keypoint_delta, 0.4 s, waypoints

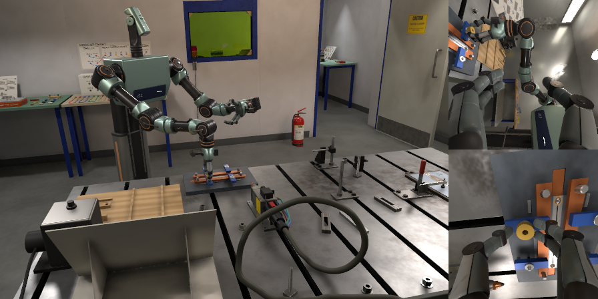R -93 640 1408, 0 100 0, -13 0 99, 33, tips 0 -25 145, 12 25 147, -12 25 147. L 0 413 1677, -66 4 -75, -8 -100 2, 64, tips 0 41 146, 12 -40 147, -12 -40 147. Base. Camera 707, -1 34 94, 100 4 0

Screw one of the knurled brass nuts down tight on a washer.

R499500501499499504500499495t500503500i500496500m500495499 L500499500500506499500497500t500499500i500500500m500500500 B500500500
